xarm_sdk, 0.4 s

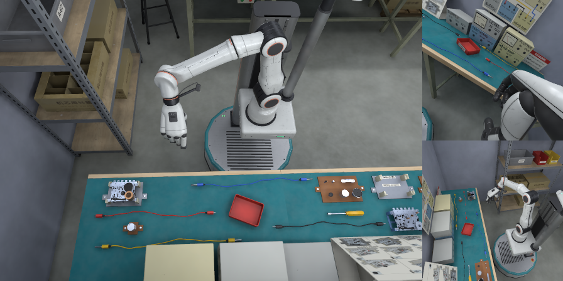R 297 -395 97, -5 10 -99, 100 4 -4, 27, tips 22 29 160, 24 94 156, 9 62 106, -14 57 93, -31 55 85. Base. Camera 840 -290 1164, -44 1 -90, 0 100 1
arm.set_servo_cartesian([296.5, -395.2, 97.5, -177.5, -6.0, 92.0])
arm.set_gripper_position(169)
arm.move_thumb(22.4, 29.5, 160.1)
arm.move_index(24.3, 94.2, 156.4)
arm.move_middle(8.6, 61.6, 105.7)
arm.move_ring(-13.8, 57.3, 93.4)
arm.move_little(-30.5, 55.3, 84.7)
base.move(0.0, 0.0, 0.0)

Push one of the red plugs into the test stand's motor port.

arm.set_servo_cartesian([392.3, -371.6, 84.9, -178.6, -7.9, 91.8])
arm.set_gripper_position(75)
arm.move_thumb(24.0, 41.7, 155.2)
arm.move_index(24.3, 89.2, 156.5)
arm.move_middle(8.5, 61.6, 106.1)
arm.move_ring(-14.1, 56.9, 93.6)
arm.move_little(-30.3, 55.3, 84.5)
